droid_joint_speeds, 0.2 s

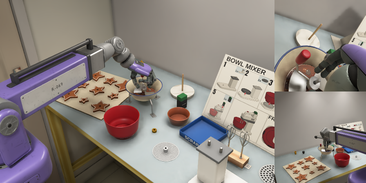R joints -10 87 58 -30 -64 57, 675 40 966, 0 0 -100, 78 -63 0, 33, tips 15 24 122, 24 71 123, 6 72 123, -9 32 78, -18 32 70. Torso joints 698. Base. Camera -107 -759 1683, 57 61 -56, 71 -71 -5

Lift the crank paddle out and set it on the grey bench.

[0.00, -0.08, 0.001, -0.02, 0.07, 0.04, 0.65, 0.000, 0.000, 0.000, 0.000, 0.000, 0.000, 0.000, 0.000, 0.000, 0.000, 0.000, 0.000, 0.000, 0.000, 0.000, 0.000, 0.000, 0.000, 0.00]
